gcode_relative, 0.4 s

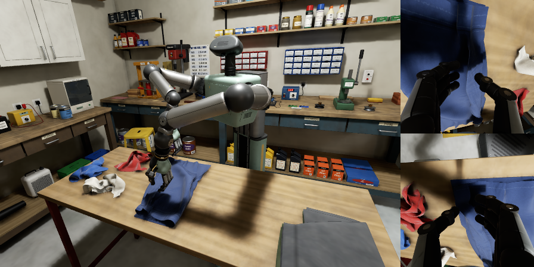R 421 -94 927, 7 -12 -99, -57 81 -14, 29, tips 0 -24 145, 23 23 146, 0 23 147, -23 22 146. L 606 148 919, 15 -22 -96, 61 -75 26, 28, tips 0 23 145, 23 -23 147, 0 -23 146, -23 -22 147. Base. Camera 850 921 1463, -49 -79 -37, -84 55 -5

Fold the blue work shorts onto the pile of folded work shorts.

T1 G91 G1 X-8.8 Y0.8 Z-29.3 A-7.7 B-5.6 C-1.6 S29.2
T1 M100 (thumb) 0.0 -0.1 -1.1
T2 G91 G1 X4.0 Y-5.7 Z-23.8 A-2.5 B-3.1 C-1.5 S29.1
